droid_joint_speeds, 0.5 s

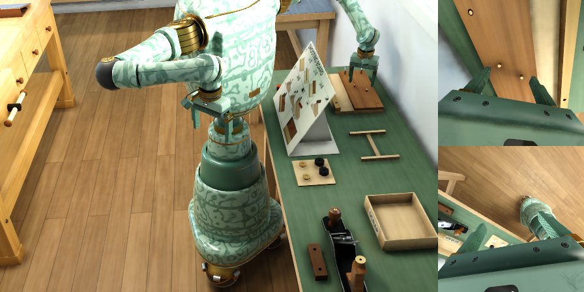R joints 108 86 -95 128 -124 118 -96, 329 -380 298, -1 0 -100, -99 -15 1, 110. L joints 66 93 -100 104 97 -60 -41, 282 530 69, 0 0 -100, -94 -33 0, 83. Torso joints 389. Base. Camera 1265 -1197 1157, -60 54 -59, 69 72 -4

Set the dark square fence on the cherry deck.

[0.00, 0.00, 0.00, 0.00, 0.00, 0.00, 0.00, 0.00, -0.05, 0.01, 0.06, 0.02, 0.00, -0.01, 0.90, 0.36, 0.000, 0.000, 0.000, 0.000]
